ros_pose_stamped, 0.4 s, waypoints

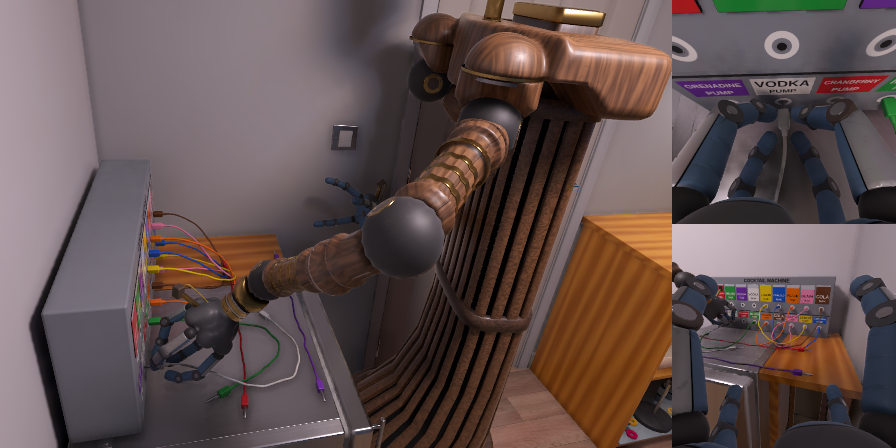R 318 -180 155, 88 45 17, 44 -59 -68, 195, tips 0 -110 179, 109 0 179, 0 109 179, -109 0 179. L 712 384 62, 73 13 -67, 59 -62 52, 33, tips 0 26 179, 25 0 179, 0 -27 179, -27 0 179. Base. Camera 485 1170 810, -11 -88 -45, -99 7 10
right_pose: {position: {x: 0.3184, y: -0.1801, z: 0.1551}, orientation: {x: -0.638, y: 0.091, z: -0.624, w: 0.443}}
right_gripper: {position: 0.1954}
right_thumb: {thumb_x: 0.0000, thumb_y: -0.1096, thumb_z: 0.1789}
right_index: {index_x: 0.1094, index_y: 0.0000, index_z: 0.1790}
right_middle: {middle_x: 0.0000, middle_y: 0.1094, middle_z: 0.1790}
right_ring: {ring_x: -0.1094, ring_y: 0.0000, ring_z: 0.1790}
left_pose: {position: {x: 0.7116, y: 0.3837, z: 0.0617}, orientation: {x: 0.812, y: 0.421, z: 0.386, w: 0.121}}
left_gripper: {position: 0.0330}
left_thumb: {thumb_x: 0.0000, thumb_y: 0.0256, thumb_z: 0.1789}
left_index: {index_x: 0.0254, index_y: 0.0003, index_z: 0.1786}
left_middle: {middle_x: -0.0005, middle_y: -0.0270, middle_z: 0.1789}
left_ring: {ring_x: -0.0269, ring_y: -0.0002, ring_z: 0.1791}
base: {forward: 0.0000, left: 0.0000, turn_left: 0.000}

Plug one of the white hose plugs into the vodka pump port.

right_pose: {position: {x: 0.3180, y: -0.1798, z: 0.1552}, orientation: {x: -0.637, y: 0.092, z: -0.624, w: 0.444}}
left_pose: {position: {x: 0.6861, y: 0.3776, z: 0.0557}, orientation: {x: 0.798, y: 0.428, z: 0.405, w: 0.123}}
left_gripper: {position: 0.0163}
left_thumb: {thumb_x: 0.0000, thumb_y: 0.0162, thumb_z: 0.1781}
left_index: {index_x: 0.0155, index_y: 0.0002, index_z: 0.1776}
left_middle: {middle_x: -0.0001, middle_y: -0.0162, middle_z: 0.1775}
left_ring: {ring_x: -0.0155, ring_y: -0.0001, ring_z: 0.1777}
base: {forward: -0.0002, left: 0.0000, turn_left: 0.000}
